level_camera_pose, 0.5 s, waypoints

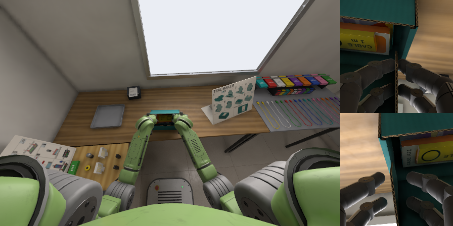R 67 698 454, -2 73 68, -100 -6 4, 26, tips 19 -21 147, 18 21 146, -18 21 147, -18 -21 147. L -135 703 453, -2 73 68, -99 6 -9, 0, tips 19 7 147, 18 -7 147, -18 -7 147, -18 8 146. Base. Camera 835, 0 82 57, 100 0 0
R517675364498573568400494504026t500500500i500500500m500500500r500500500 L466676363498573568401506491000t500500500i500500500m500500500r500500500 B500500500

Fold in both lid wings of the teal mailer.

R515663350484579559407467519027 Lt500493497i500507497m500506498r500494498
